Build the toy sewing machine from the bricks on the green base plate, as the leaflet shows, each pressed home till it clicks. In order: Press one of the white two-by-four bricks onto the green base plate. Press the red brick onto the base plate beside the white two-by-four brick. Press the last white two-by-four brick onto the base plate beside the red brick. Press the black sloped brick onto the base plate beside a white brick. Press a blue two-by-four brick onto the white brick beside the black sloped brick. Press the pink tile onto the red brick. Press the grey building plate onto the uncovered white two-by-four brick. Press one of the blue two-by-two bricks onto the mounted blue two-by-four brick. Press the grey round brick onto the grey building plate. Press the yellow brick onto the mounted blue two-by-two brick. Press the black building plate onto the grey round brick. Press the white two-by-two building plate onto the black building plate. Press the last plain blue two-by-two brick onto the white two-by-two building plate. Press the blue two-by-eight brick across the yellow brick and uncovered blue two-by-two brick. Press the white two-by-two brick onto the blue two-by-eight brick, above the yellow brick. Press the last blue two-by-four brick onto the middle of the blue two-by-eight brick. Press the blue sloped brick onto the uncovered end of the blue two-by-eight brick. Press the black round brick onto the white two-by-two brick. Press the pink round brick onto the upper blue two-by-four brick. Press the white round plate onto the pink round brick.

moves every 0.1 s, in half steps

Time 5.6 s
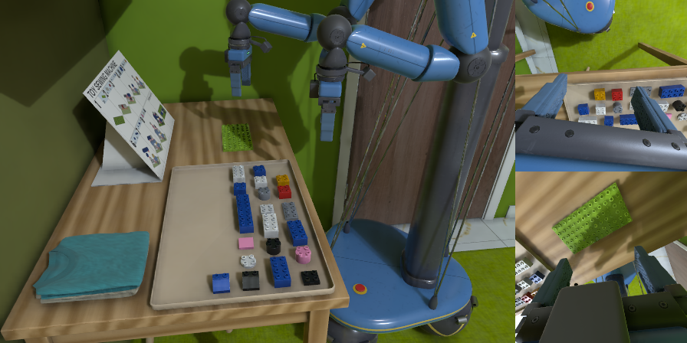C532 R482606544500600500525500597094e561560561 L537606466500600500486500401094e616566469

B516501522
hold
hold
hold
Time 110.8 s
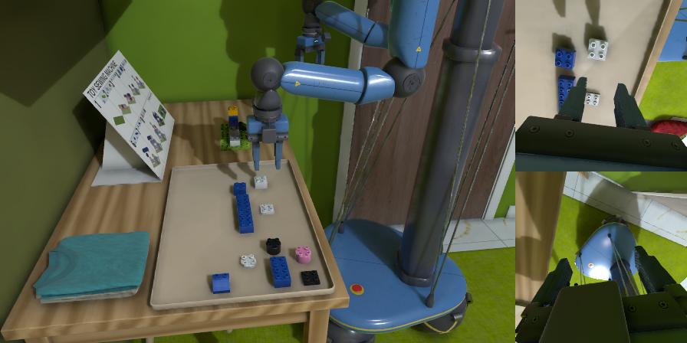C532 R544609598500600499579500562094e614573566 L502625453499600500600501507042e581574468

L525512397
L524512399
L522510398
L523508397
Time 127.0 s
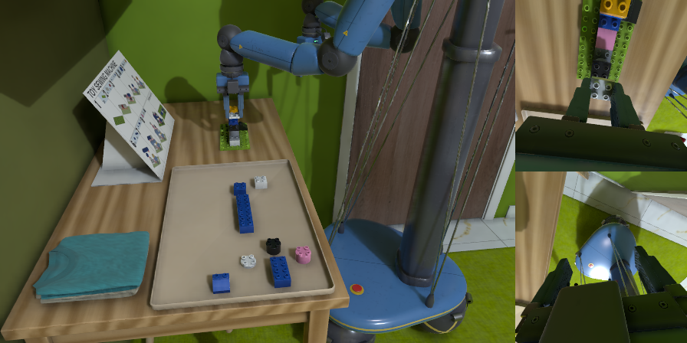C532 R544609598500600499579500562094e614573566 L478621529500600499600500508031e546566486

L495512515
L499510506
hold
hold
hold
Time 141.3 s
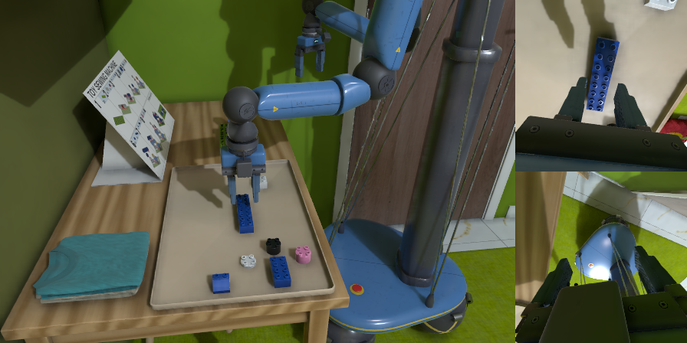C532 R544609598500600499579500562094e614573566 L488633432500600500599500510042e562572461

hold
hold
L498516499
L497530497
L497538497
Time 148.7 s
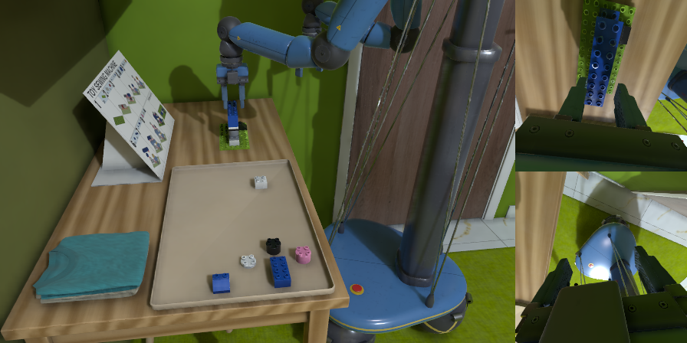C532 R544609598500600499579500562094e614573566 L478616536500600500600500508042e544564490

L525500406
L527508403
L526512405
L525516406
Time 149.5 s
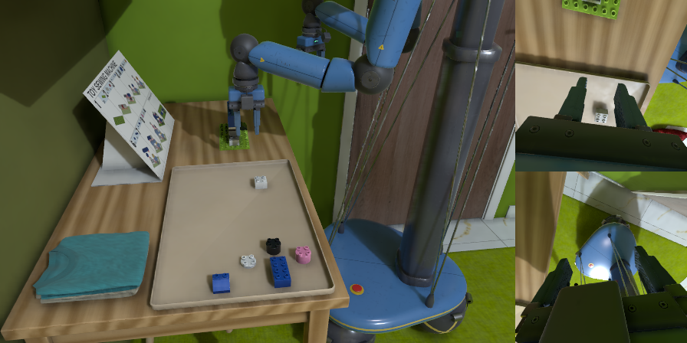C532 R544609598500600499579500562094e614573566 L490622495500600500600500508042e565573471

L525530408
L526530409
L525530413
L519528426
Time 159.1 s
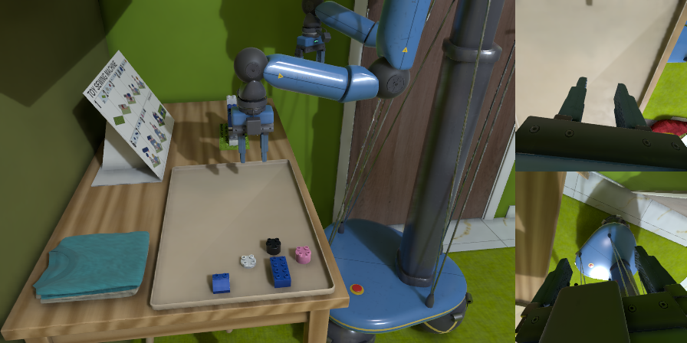C532 R544609598500600499579500562094e614573566 L494620453500600500600500508042e572574466

L518518394
L517518392
L517518392
L517518392
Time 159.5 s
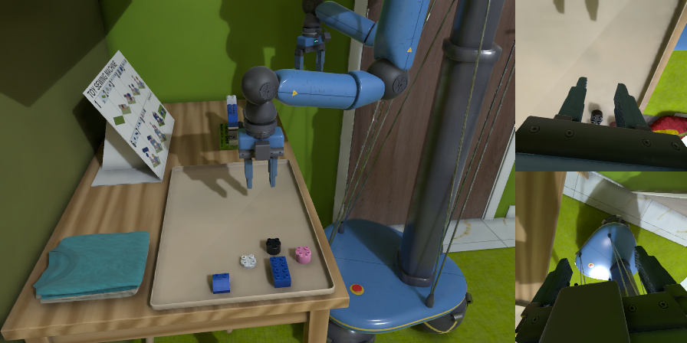C532 R544609598500600499579500562094e614573566 L498624430500600501600500509042e570573464

L517518392
L517518392
L517518392
L518518392
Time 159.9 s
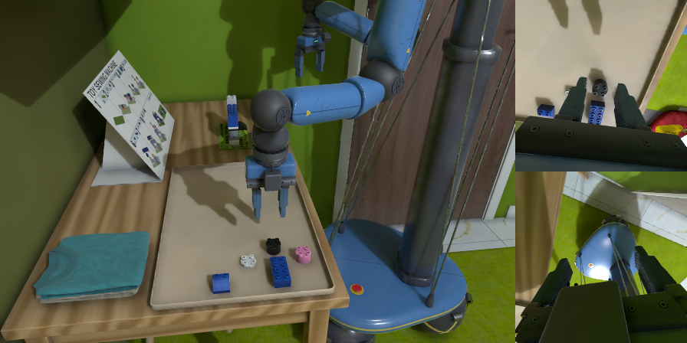C532 R544609598500600499579500562094e614573566 L502627407500600501600500509042e564572457

L517518396
L513518410498498499500
L511518430
L507520455
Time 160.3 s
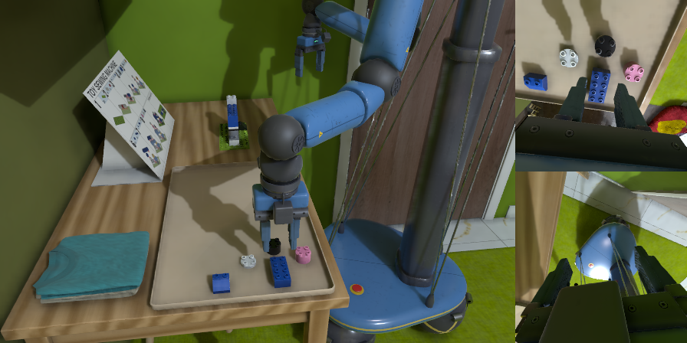C532 R544609598500600499579500562094e614573566 L506631387500600501599500510042e559570447

L504520476
L500512489
hold
hold
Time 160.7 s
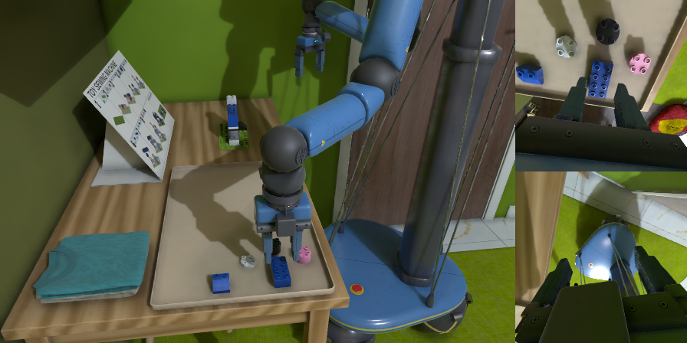C532 R544609598500600499579500562094e614573566 L506633384500600500599500510042e558569444

L496512498
L495526496
L497536497
L499542497
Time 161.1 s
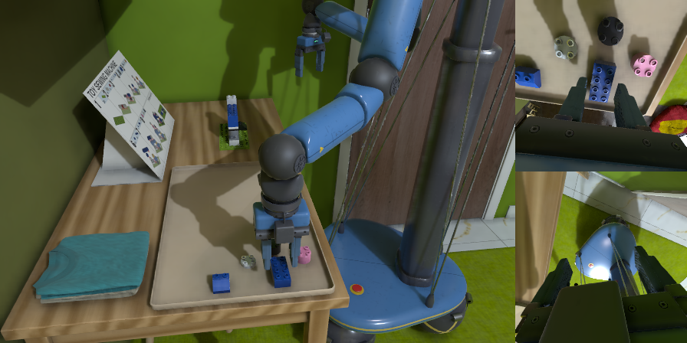C532 R544609598500600499579500562094e614573566 L506638384500600500599500510042e557568443

L499534497
L501522498
hold
hold
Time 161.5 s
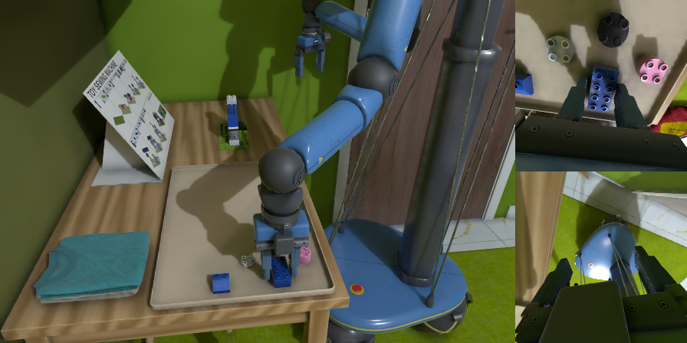C532 R544609598500600499579500562094e614573566 L506643383500600500599500510042e556568443

L499502502500498500460
hold
hold
hold
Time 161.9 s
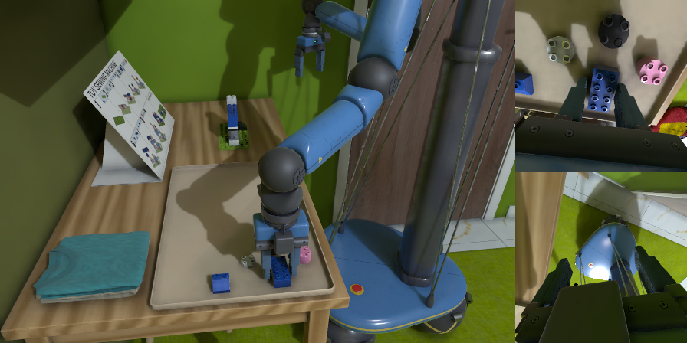C532 R544609598500600499579500562094e614573566 L506643383500600500599500511042e556568443

hold
hold
hold
hold
L500484500
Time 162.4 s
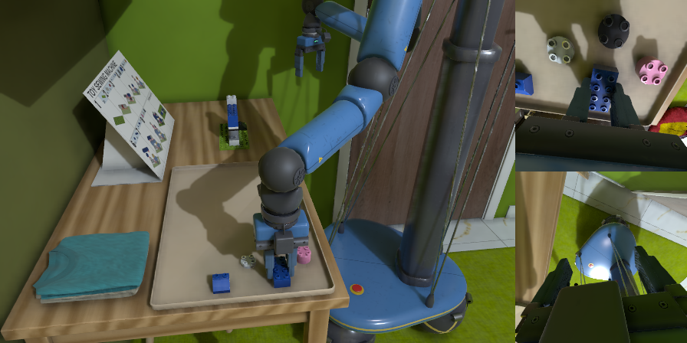C532 R544609598500600499579500562094e614573566 L506643384500600500599500511031e556568443

L499464502
L498444514500502500500
L495436533
L488448562
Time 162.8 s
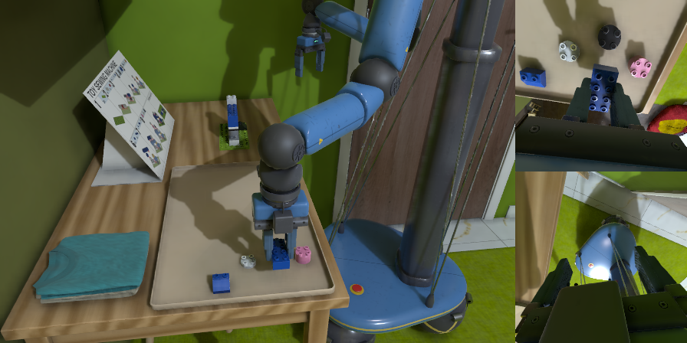C532 R544609598500600499579500562094e614573566 L505631387500600500599500510031e559569446

L483466589500500500500
L482478601
L481484605
L481486605
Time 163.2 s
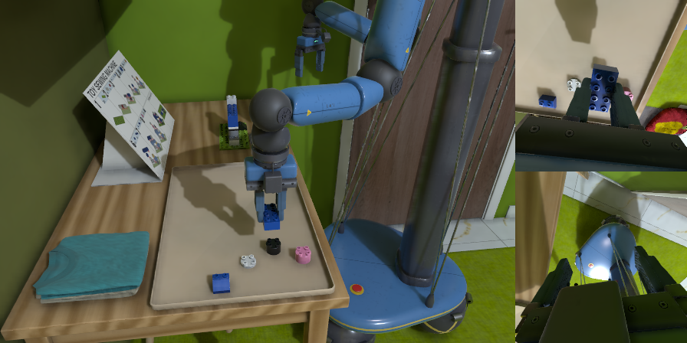C532 R544609598500600499579500562094e614573566 L501625408500600499599500510031e564572457

L481488605
L481488605
L481488605
L481488605502502501500
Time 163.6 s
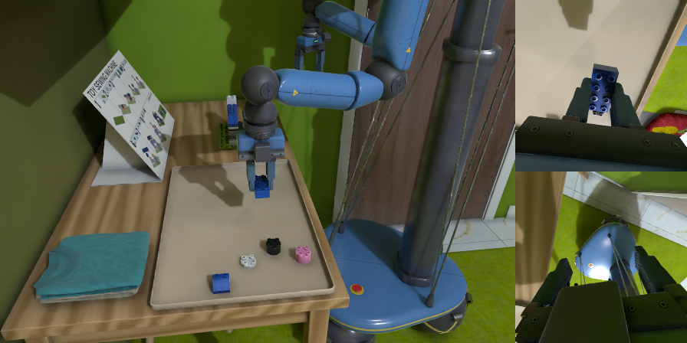C532 R544609598500600499579500562094e614573566 L497621430500600499599500510031e569573463

L481488605
L481486605
L481486605
L481488605
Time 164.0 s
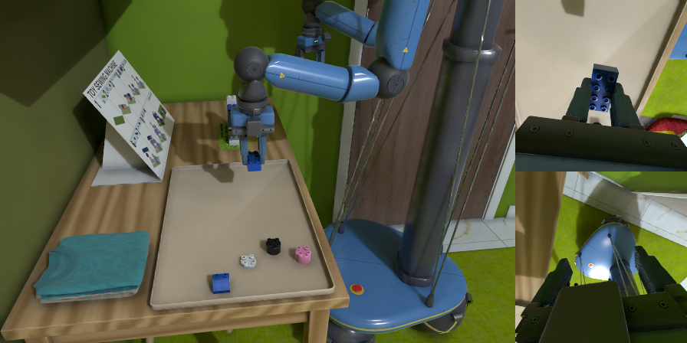C532 R544609598500600499579500562094e614573566 L493618453500600499600500509031e571573466

L481488605
L481486605
L478486606
L478486606
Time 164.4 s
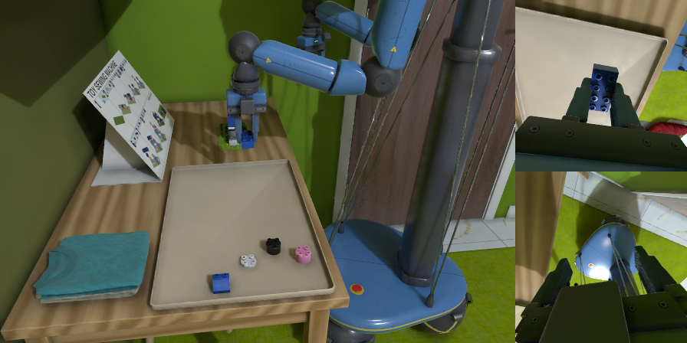C532 R544609598500600499579500562094e614573566 L489614476500600499600501509031e566573468

L480486607
L480486607501502498500
L479488604
L479490604502500501500
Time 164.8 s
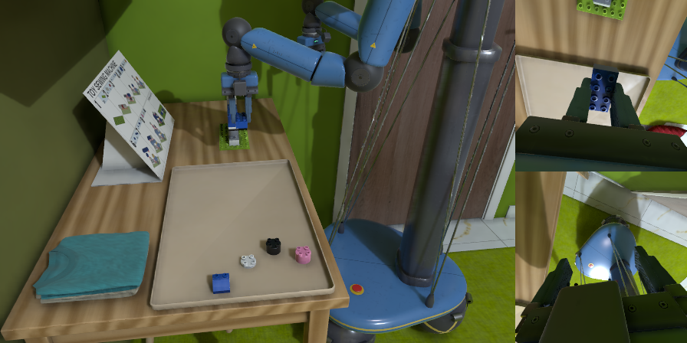C532 R544609598500600499579500562094e614573566 L484611499500600499600500509031e557571474

L480490607
L480492607
L481498605
L482500601
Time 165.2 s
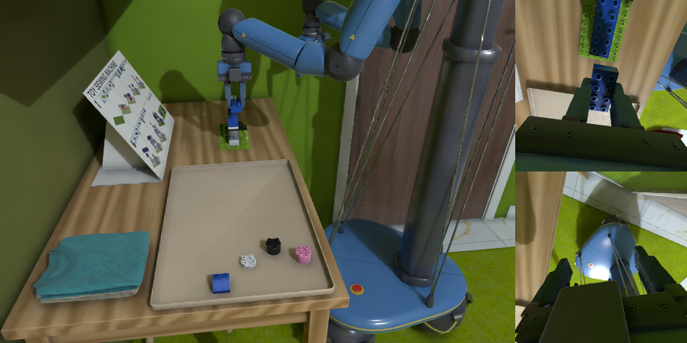C532 R544609598500600499579500562094e614573566 L480609522500600499600500509031e548567484

L482502597502502501500
L485504581
L488508562
L492512538
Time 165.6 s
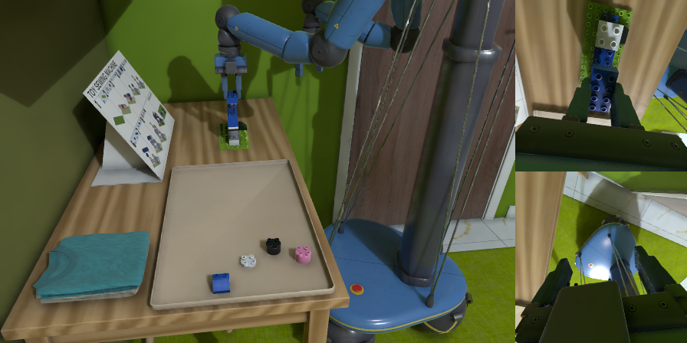C532 R544609598500600499579500562094e614573566 L476610540500600500600500508031e541562493

L496512518
L499508506
hold
hold
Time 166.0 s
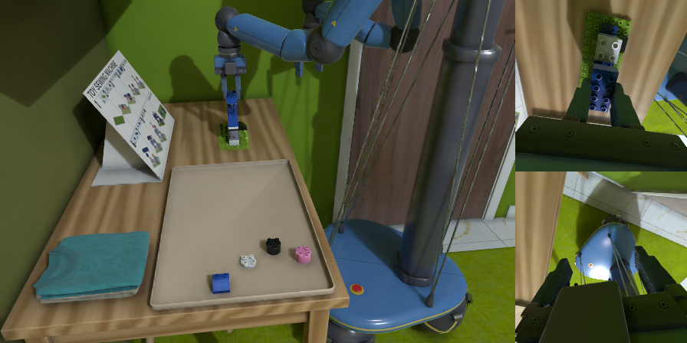C532 R544609598500600499579500562094e614573566 L476611543500600500600500508031e540561495

hold
L500512500
L499522502
L499524502
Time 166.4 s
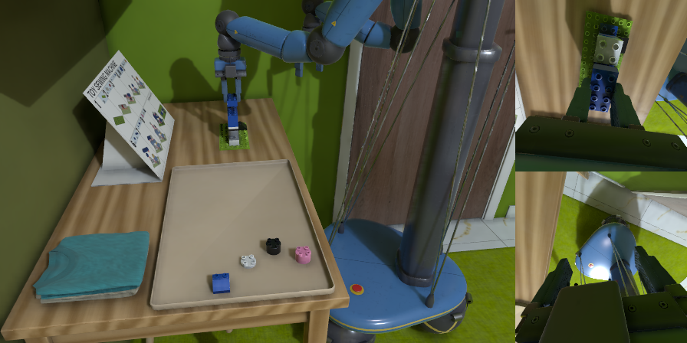C532 R544609598500600499579500562094e614573566 L476614543500600500600500508031e540561495

L499520502
L499516502
L499512502
L500508500
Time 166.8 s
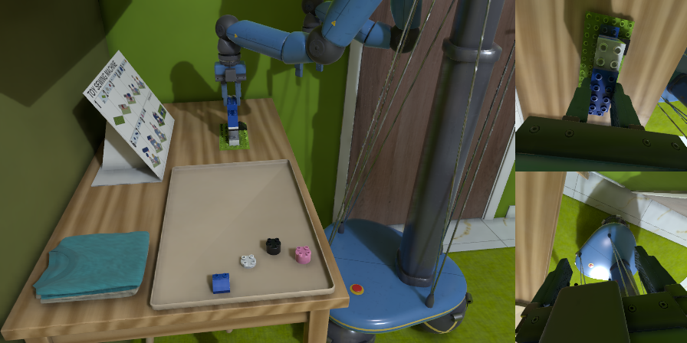C532 R544609598500600499579500562094e614573566 L476617543500600500600500508031e540561495

L500508500
L500514500
L500520500
L500528500
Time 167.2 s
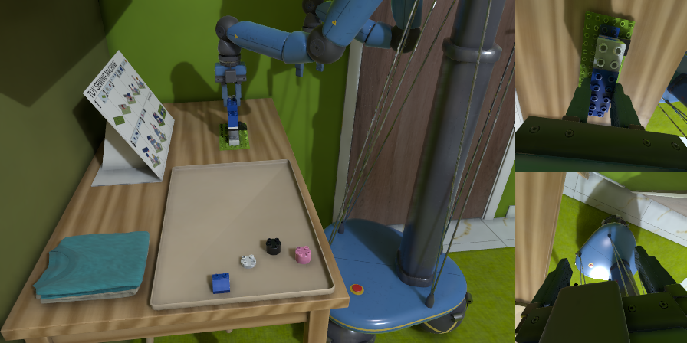C532 R545609598500600499579500562094e614572566 L476618543499600500600501508031e540560495

L500536500
L500534500
hold
hold
L501518498
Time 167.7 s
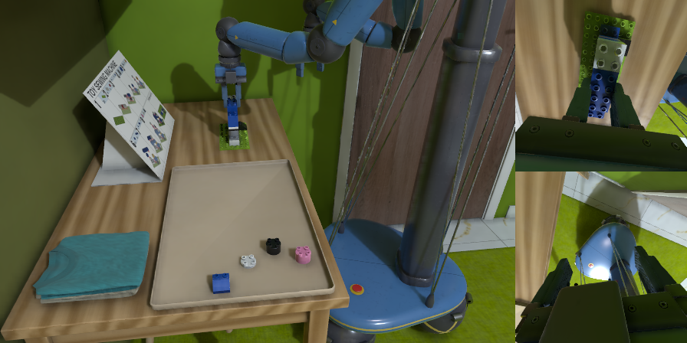C532 R545609598500600500579500562094e614572566 L476618543499600500600501508031e539560495

L501506498498500499511
L500504500
hold
hold
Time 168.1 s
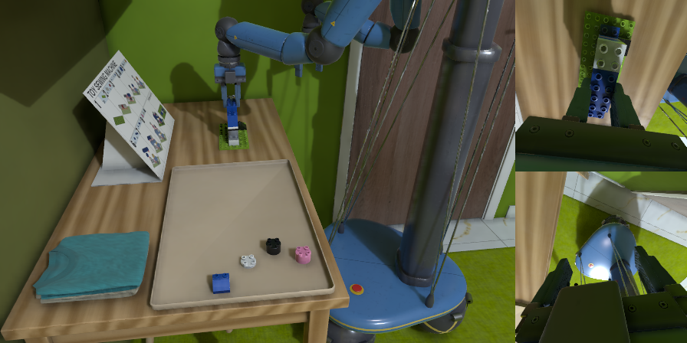C532 R544609598500600499579500562094e614573566 L475618543500600500600500508031e540561495

hold
hold
hold
L500502500
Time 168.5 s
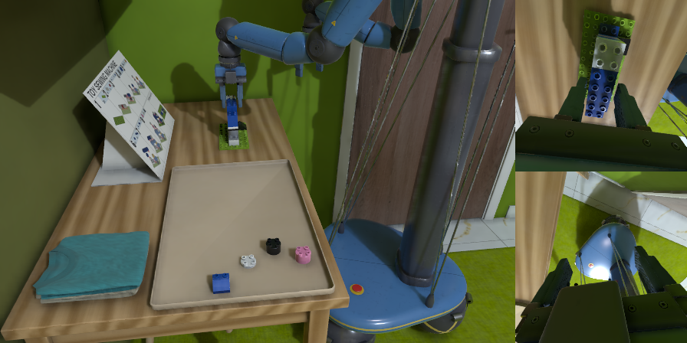C532 R544609598500600499579500562094e614573566 L476618543500600500600500508042e540561495

hold
hold
hold
hold
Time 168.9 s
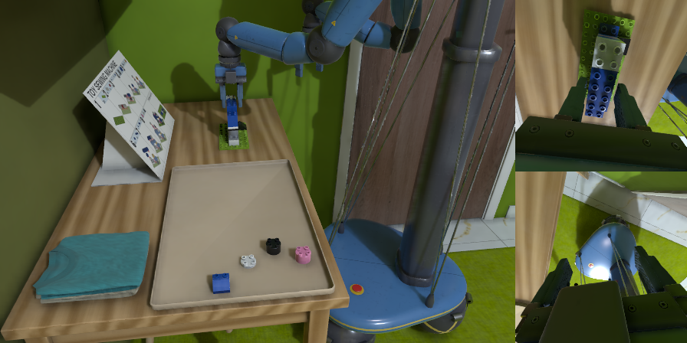C532 R544609598500600499579500562094e614573566 L476618543500600500600500508042e540561495

L499484497
L500468491
L500468465
L501480433
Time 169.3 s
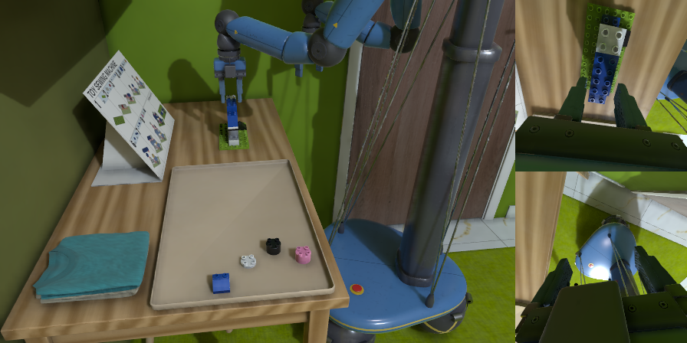C532 R544609598500600499579500562094e614573566 L476612538499600500600501508042e541562493

L500490409
L501498398
L502504396
L501508398500498500500
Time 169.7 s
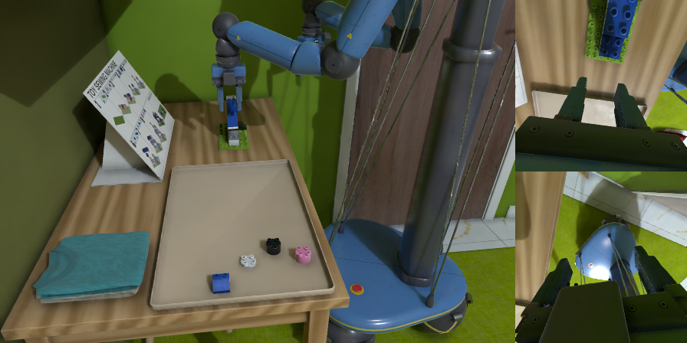C532 R544609598500600499579500562094e614573566 L476611516500600500600500508042e547567482

L501512398
L501514398
L500516395
L499518397
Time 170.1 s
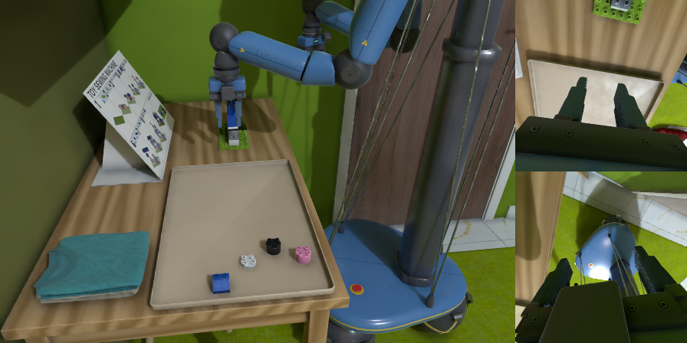C532 R544609598500600499579500562094e614573566 L476614493500600500600500509042e552570474

L501518398
L501516398
L502516396498498499500
L501516398
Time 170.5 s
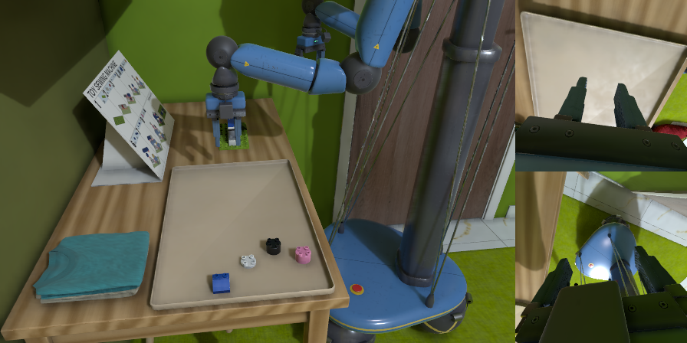C532 R544609598500600499579500562094e614573566 L477617470500600500600500510042e556571468

L501518398
L501518398
L501516398
L499516397
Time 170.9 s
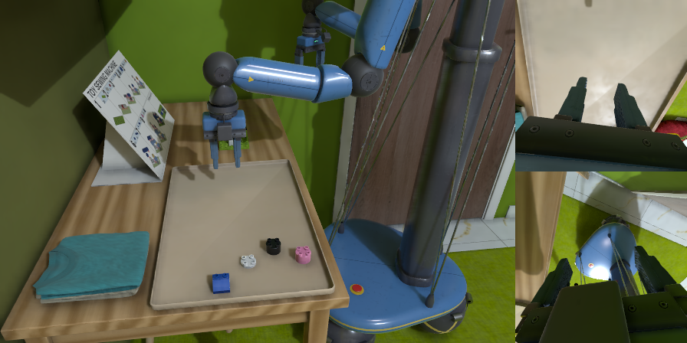C532 R544609598500600499579500562094e614573566 L477621447500600500600500510042e556571463

L500516395
L499516397
L501516398498498499500
L499514397
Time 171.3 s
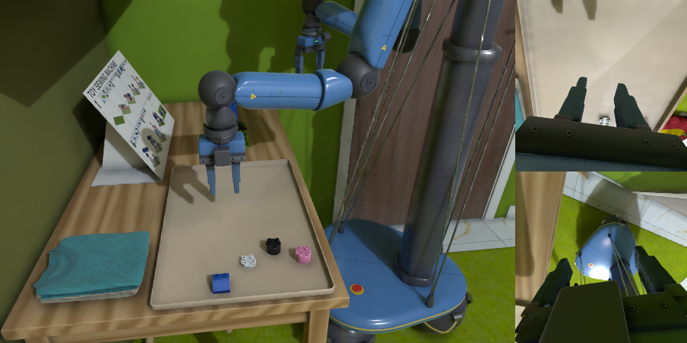C532 R544609598500600499579500562094e614573566 L477624425500600500599500510042e551569457

L501516398
L501516398
L502516396499498502500
L500516395
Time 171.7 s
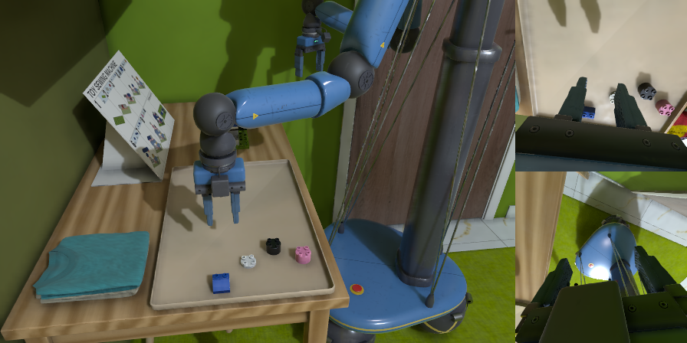C532 R544609598500600499579500562094e614573566 L478627402500600500599500511042e545566447

L501516398
L499516402
L499518417
L500518435
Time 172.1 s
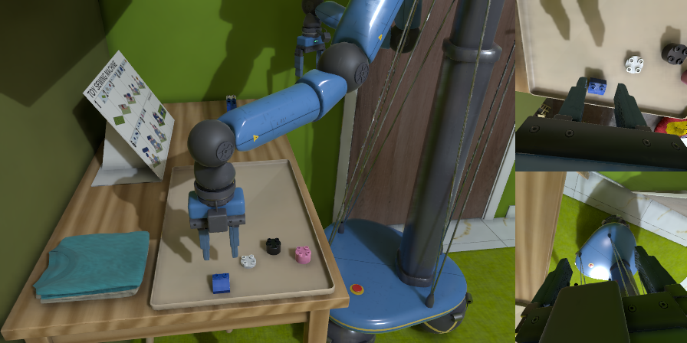C532 R544609598500600499579500562094e614573566 L478631382500600500599500511042e538558434

L500520459
L499518478
L500512491
hold
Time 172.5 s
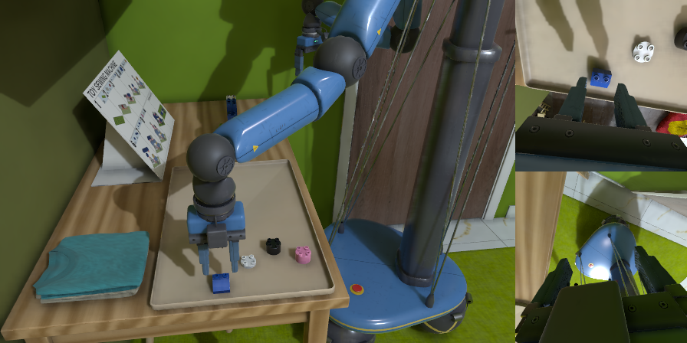C532 R544609598500600499579500562094e614573566 L478633377500600500599500511042e535554429

L500502500500498500500
hold
hold
L499514497500502500500
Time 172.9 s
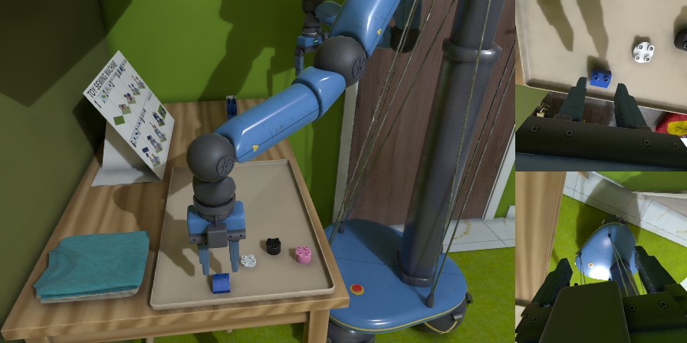C532 R544609598500600499579500562094e614573566 L478633377500600500599500512042e535554429

L498526495
L498536495500502500500
L498542495
L501534498500502500500
